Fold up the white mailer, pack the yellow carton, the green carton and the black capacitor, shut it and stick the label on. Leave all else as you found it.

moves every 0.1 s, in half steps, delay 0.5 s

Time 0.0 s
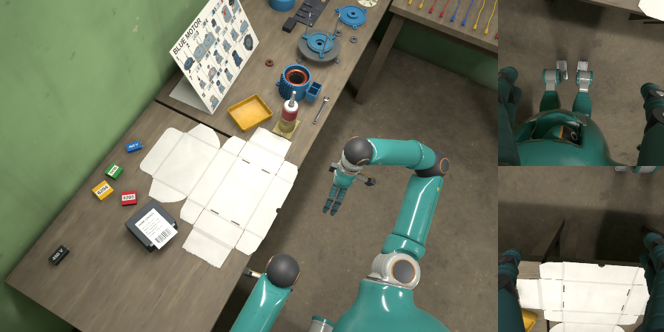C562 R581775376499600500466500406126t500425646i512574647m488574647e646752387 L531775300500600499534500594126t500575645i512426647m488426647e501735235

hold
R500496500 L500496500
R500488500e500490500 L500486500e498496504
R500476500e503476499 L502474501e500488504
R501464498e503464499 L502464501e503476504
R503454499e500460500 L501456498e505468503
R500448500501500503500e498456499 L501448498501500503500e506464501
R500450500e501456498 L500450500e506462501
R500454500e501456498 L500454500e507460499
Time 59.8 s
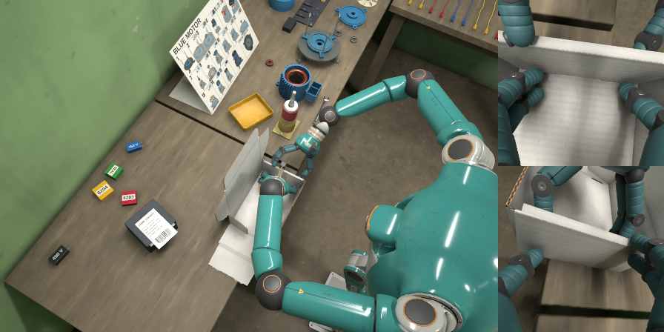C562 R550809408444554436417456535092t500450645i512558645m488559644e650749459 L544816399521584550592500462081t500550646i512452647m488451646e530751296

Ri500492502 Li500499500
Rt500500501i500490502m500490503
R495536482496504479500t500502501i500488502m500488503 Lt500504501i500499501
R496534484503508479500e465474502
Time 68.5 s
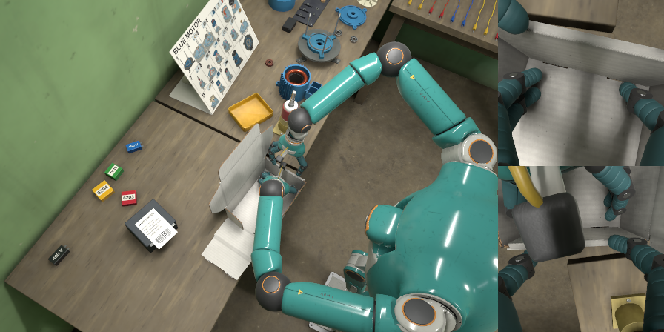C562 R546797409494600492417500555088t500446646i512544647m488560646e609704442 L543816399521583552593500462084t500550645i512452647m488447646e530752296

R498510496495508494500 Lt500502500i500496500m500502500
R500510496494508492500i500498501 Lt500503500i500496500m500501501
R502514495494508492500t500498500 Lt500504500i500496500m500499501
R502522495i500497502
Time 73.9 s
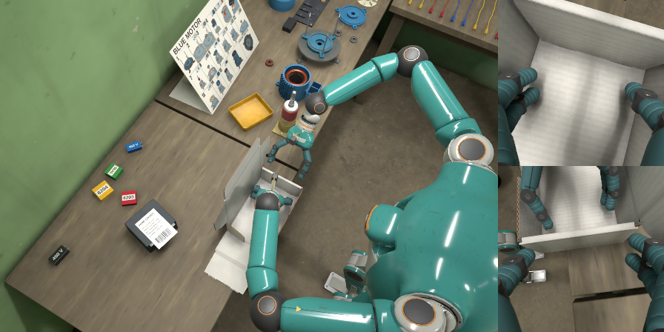C562 R548794408467578446417503555098t500441645i512557647m488557647e633720458 L535813383510587548599498484093t500557645i512446647m488446647e527747282

R448502517500504513500t500495499i500503499m500504499 L473524473496460505500e502510504
R446498482500504513500i500503500 L491532491499486503500
R470496459504504512500t500493500i500505500m500506500 L499530498
R503498453506504508500 L502530499
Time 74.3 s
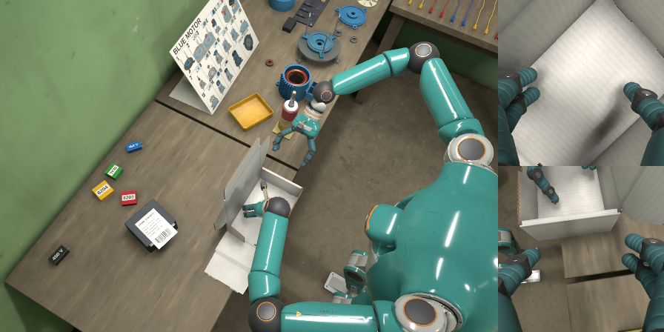C562 R549793419461575446417497556084t500450646i512551647m488550647e641722460 L526814372484592535593502537092t500556645i512446647m488446647e526745279

R531498455508504503500 L501532497
R542502459511504499500e513448500
R537504454515504499500e493432490 Lt500500501
R525504447518504500500i500497500e469422480
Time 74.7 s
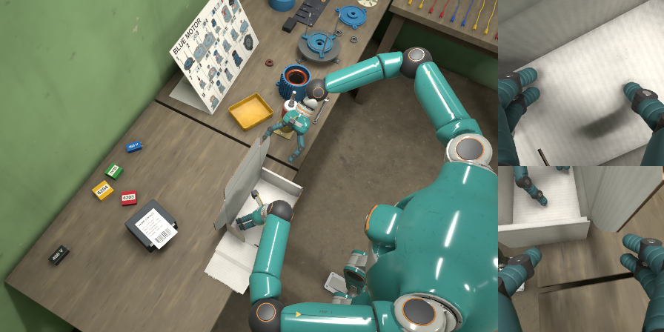C562 R540792418453571448419489558090t500446645i512553647m488553646e636725459 L522818369476592531585505553093t500556645i512446647m488446647e526747279

R507500443519504497500i500495501e446428469
R491496442519504497500i500492501e443458471 Lt500500502m500501501
R467492449518504500500i500491501e444490474 Lt500501502
R448490459518504500500i500490501
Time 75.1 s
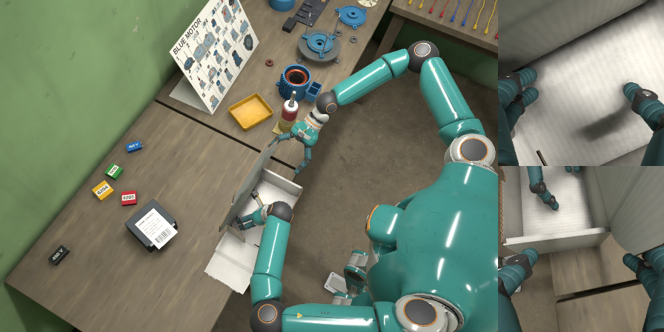C562 R547793409450574456422482560095t500444646i512558646m488554647e638715459 L523818369476592531585504553092t500555645i512446647m488445646e527747279

R435494468518504500500i500491501 Lm500502502
R428502478520504499500 L499532498
R436506492518502500500
R451506500513502500500 Lm500502501
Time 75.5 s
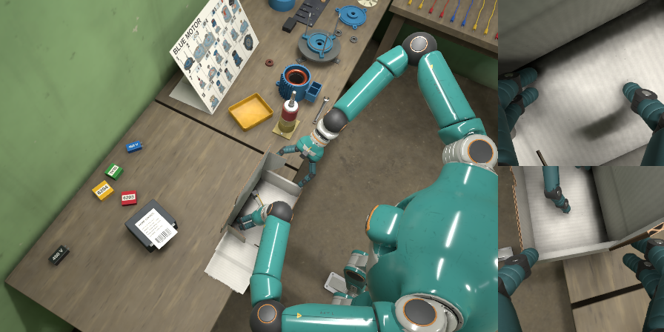C562 R546793398449580468424475560095t500444646i512558646m488554647e627706453 L523818369476592531585504553092t500554645i512446647m488445646e526747278

R469506505i500503500
R484504504503500501500i500505500
Ri500505500m500504500 Lt500502500
Ri500505500m500505500
